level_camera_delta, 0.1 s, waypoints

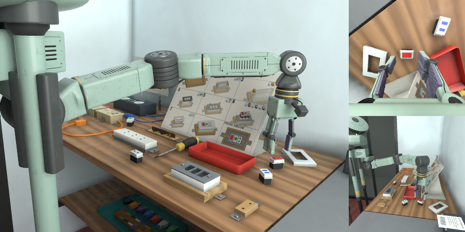R 326 312 844, 0 100 0, -96 0 -28, 54. Base. Camera 384, 1 27 96, 100 -4 0

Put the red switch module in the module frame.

R501505500501500500499 B500500500
